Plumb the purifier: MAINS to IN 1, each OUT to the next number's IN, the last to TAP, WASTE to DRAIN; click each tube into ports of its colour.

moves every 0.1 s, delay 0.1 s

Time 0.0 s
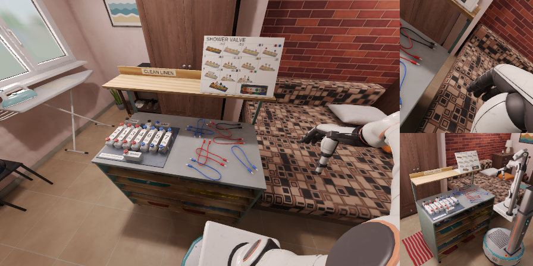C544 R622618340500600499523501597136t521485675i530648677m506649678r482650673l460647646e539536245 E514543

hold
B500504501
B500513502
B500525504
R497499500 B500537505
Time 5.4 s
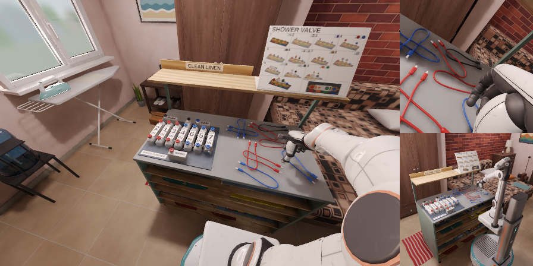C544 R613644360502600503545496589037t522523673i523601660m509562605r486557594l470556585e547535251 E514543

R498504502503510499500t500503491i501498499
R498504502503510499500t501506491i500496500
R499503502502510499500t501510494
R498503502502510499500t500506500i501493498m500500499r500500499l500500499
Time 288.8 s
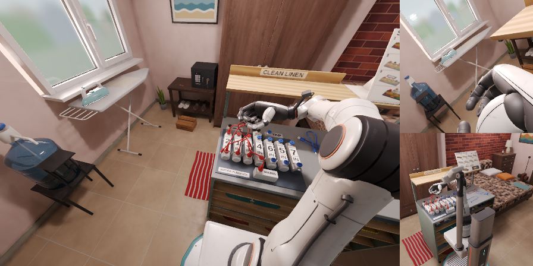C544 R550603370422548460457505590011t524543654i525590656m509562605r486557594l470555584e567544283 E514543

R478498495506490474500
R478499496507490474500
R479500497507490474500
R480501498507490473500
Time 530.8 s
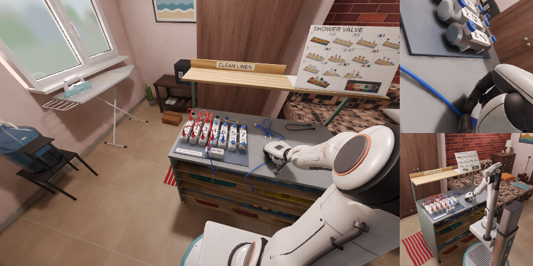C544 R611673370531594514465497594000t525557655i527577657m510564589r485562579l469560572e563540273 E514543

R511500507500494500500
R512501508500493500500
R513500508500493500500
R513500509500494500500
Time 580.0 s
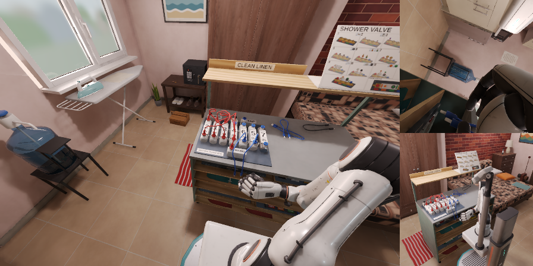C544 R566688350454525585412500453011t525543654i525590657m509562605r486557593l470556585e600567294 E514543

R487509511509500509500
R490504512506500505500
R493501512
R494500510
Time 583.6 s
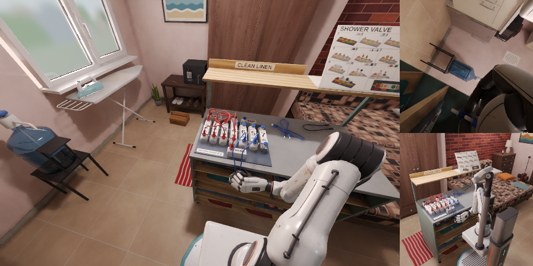C544 R555693361454522586412503453001t524549654i526582657m509562605r486557593l470556585e596572304 E514543

Rt500501499i500498499
Rt501505498i501495497m500500497r500500497l500500497
Rt502508496i502492495m500499495r500500496l501500496
Rt502509496i502491495r500500496
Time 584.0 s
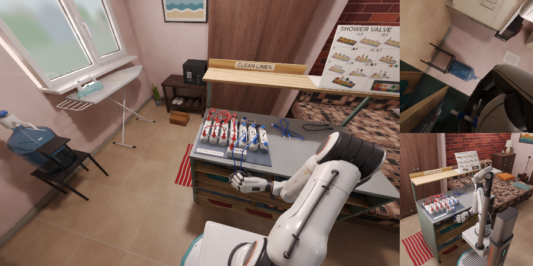C544 R555693361454522586412503453000t524550654i526580657m509562604r486557593l470556584e596572304 E514543

Rt501510496i502490495m500500495r500500496l501501496
Rm500500495r500500496
Rt501510496r500501496l501501497
Rm500500497l500500498
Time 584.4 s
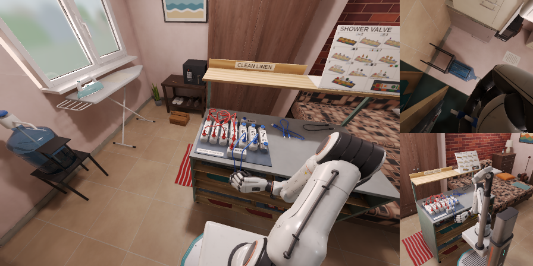C544 R555693361454522586412503453000t525551654i527579656m509561598r486557587l470557579e596572304 E514543

Rt500505498i500496498m500500499r500500499l500500499
Rt500499500i500500499m500500502r500499502l500500501
Ri500501500
Rt500498500i500501500
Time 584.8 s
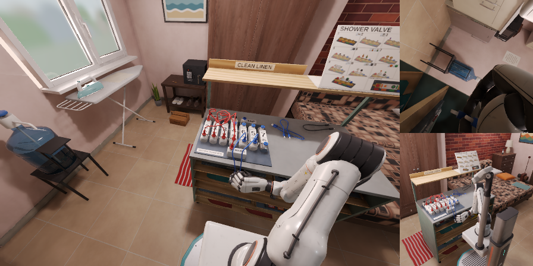C544 R555693361454522586412503453000t524550654i526580656m509561597r486557586l470557578e596572304 E514543

Rt500498500i500502500
Rt500497500i500503500
Rt500491500i499511500m500500503r500500503l500500502
Ri498511500l501498504
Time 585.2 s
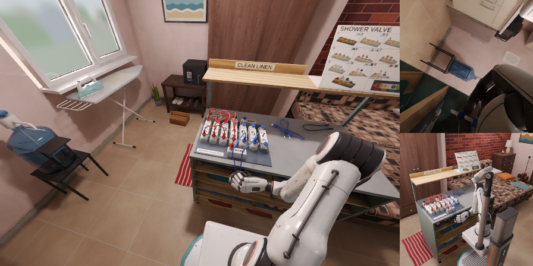C544 R555693361454522586412503453002t524548654i526582656m509561598r486557587l470557579e596572304 E514543

Rt500495500m499501506r499501505
Rr500500503l500500502
Rm500501504r500500503l500500502
Rl500500502
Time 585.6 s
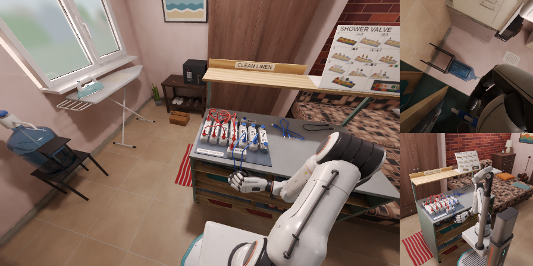C544 R555693361454522586412503453016t524540654i524593657m509562603r486557592l470555583e596572304 E514543

R503500498
R507502495
R512502491
R515500487
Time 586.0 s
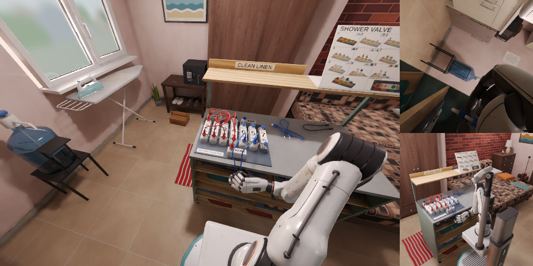C544 R557694360454522586412503453016t524540654i524593657m509562605r486557594l470555584e598573303 E514543

R516499485
R516498484
R516498484
R516498484
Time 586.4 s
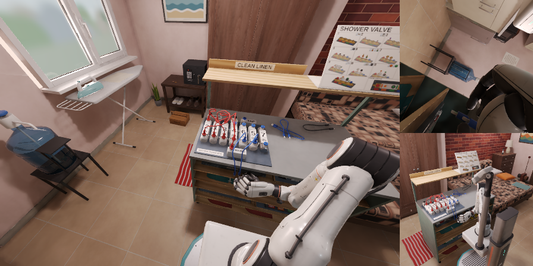C544 R564694354454522586412503453016t524540654i524593657m509562605r486557594l470555584e603573298 E514543

R515498485
R515498486
R510499490
hold
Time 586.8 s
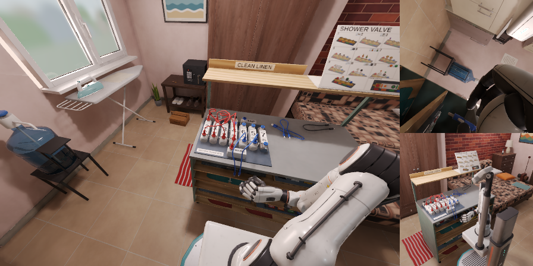C544 R570693348454522586412503453016t524540654i524593657m509562605r486557594l470555584e606573294 E514543

hold
hold
hold
R497495502499503499500t500503500i500497500
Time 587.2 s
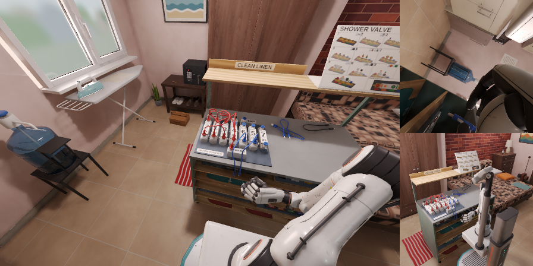C544 R571693347454522586412503453016t524540654i524593657m509562605r486557594l470555584e606573293 E514543

R494491504499506499500t500502500i500497499
R491488505498509499500i500498500
R490487506498510499500t500501500i500498499
R489486507498511499500t501505498i501494498m500500496r500501497l501501497
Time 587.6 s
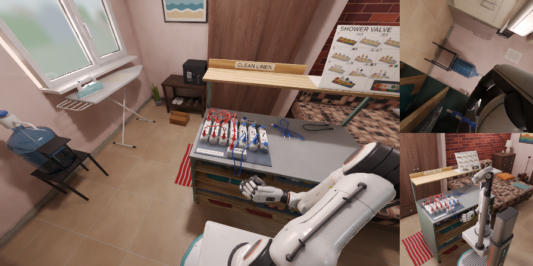C544 R569690349462524589408503460013t524542654i525591656m509562605r486557594l470555584e603568292 E514543

R490487507498510499500t500499500i500499500m500500501r500501500l501500500
R491488506498509500500t500503499i500497499m500500499r500500499l500500499
R493491504499507500500t500499501i500502501m500500503r500500502l500500502
R496494502i500501501l500500501
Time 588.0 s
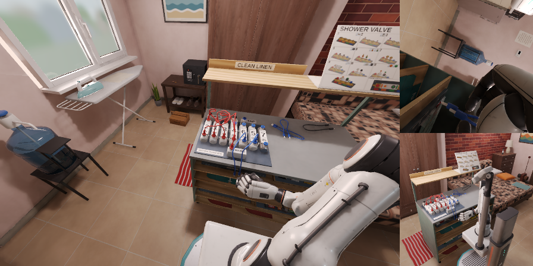C544 R566685353476528593403503474010t524544654i525588656m509562604r486557593l470555583e595560289 E514543

hold
Rt500499501
hold
R499500500
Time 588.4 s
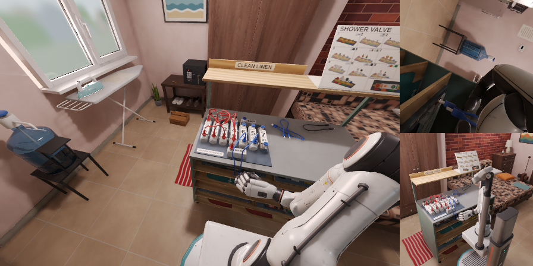C544 R565684353479528594403503477010t525544655i525590657m509562605r486557594l470555584e594559289 E514543

R495503503
R490505506
R490505507
R492504508
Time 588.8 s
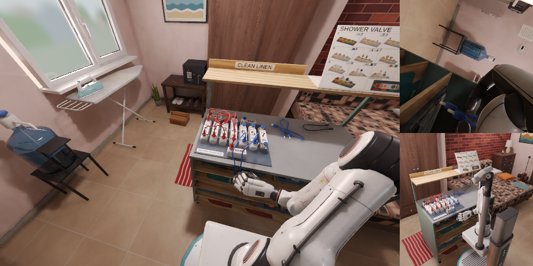C544 R562686356479528594403504477011t525544655i525590657m509562606r486557594l470555584e593560292 E514543

R495503508
R497502508
R499501506
R499501504
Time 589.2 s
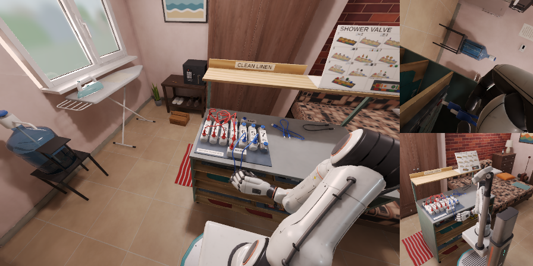C544 R561687359479528594403503477011t525544655i525590657m509562606r486557594l470555584e592561295 E514543

R499500502
hold
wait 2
Rt500506500i500495500
hold
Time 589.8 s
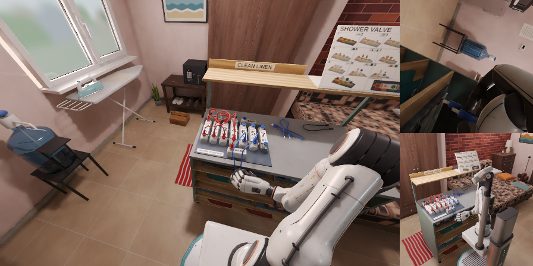C544 R561687360479528594403503477010t525544655i525589657m509562606r486557594l470555584e592561295 E514543

Ri501495500
Rt500502500i501495500
Rt500502500i501495500
Rt500498500i500495500
